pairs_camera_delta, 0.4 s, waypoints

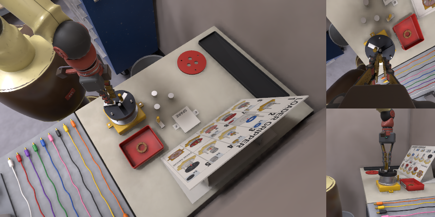R -189 -38 705, 6 42 91, 11 90 -42, 10. Base. Camera 784, -5 -41 -91

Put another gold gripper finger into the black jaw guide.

position x=+2 y=+3 z=+10 rotation rx=+0.1 ry=+0.6 rz=+1.4 grip=-10 | base forward=+0 left=+0 turn_left=+0.0
